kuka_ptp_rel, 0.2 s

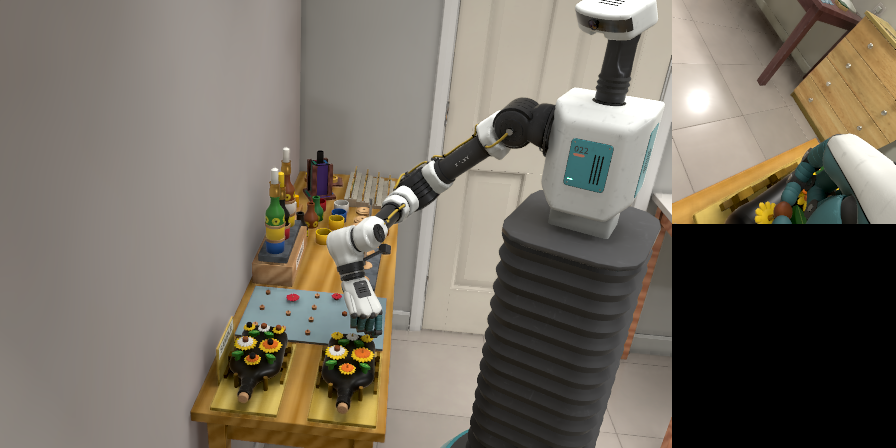R joints -6 46 102 76 -70 -56, 368 -354 82, 0 0 -100, 50 86 0, 3, tips 17 34 106, 18 58 108, 7 45 62, -10 43 56, -22 42 51. Torso joints 426. Base. Camera 1440 233 977, -75 -48 -45, -55 83 4

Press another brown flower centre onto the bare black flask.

PTP_REL {A1 -0.10, A2 -0.03, A3 0.00, A4 -0.03, A5 0.08, A6 -0.05}
GRIP(0.0)
